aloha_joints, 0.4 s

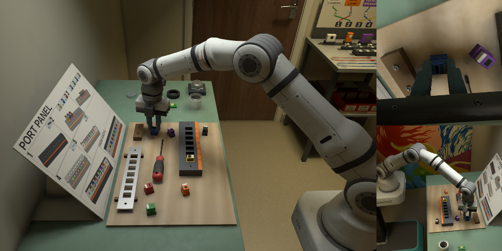R joints 38 51 67 0 62 68, 592 -419 39, -1 0 -100, -96 28 1, 20. Torso joints 461. Base. Camera 529 409 674, -6 -80 -60, -100 5 3
[0.666, 0.890, 1.170, 0.000, 1.090, 1.188, 0.18, 0.461, 0.000, 0.000, 0.000]

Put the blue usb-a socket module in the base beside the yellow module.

[0.664, 0.835, 1.194, -0.001, 1.123, 1.174, 0.00, 0.461, 0.000, 0.000, 0.000]
